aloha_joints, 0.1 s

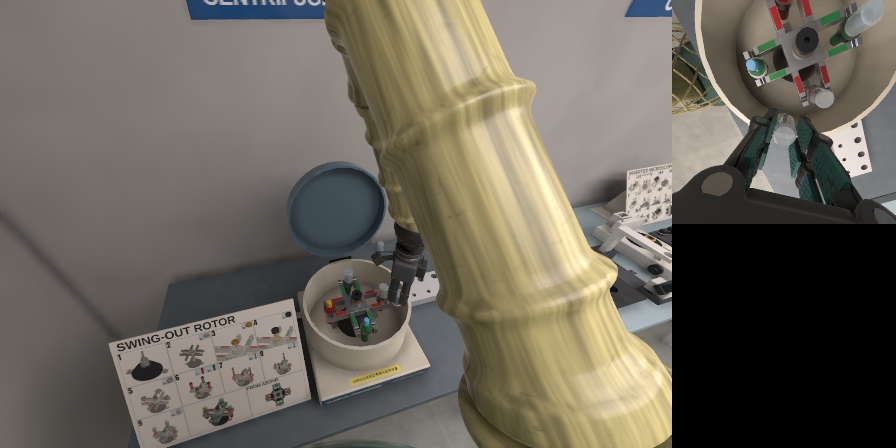R joints 140 -11 -21 133 -117 24 -121, 526 -326 253, 0 0 -100, 77 -63 0, 26. Torso joints 773. Base. Camera 132 -26 855, 75 -23 -62, -29 -96 0
[2.448, -0.198, -0.370, 2.313, -2.040, 0.427, -2.119, 0.23, 0.773, 0.000, 0.000, 0.000]

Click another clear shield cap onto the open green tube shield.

[2.499, -0.219, -0.252, 2.347, -2.086, 0.385, -2.124, 0.14, 0.773, 0.000, 0.000, 0.000]
